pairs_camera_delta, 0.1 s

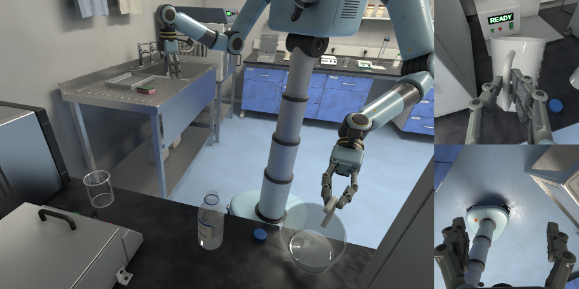R -199 -296 1000, -4 86 51, -49 -46 74, 104. L 261 129 519, -47 75 -46, -84 -22 50, 11. Camera 557, 4 -86 -51

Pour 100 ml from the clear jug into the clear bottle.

R: position x=+0 y=+0 z=+0 | L: position x=-1 y=-1 z=+0 rotation rx=-0.4 ry=-0.2 rz=+0.2 grip=-11
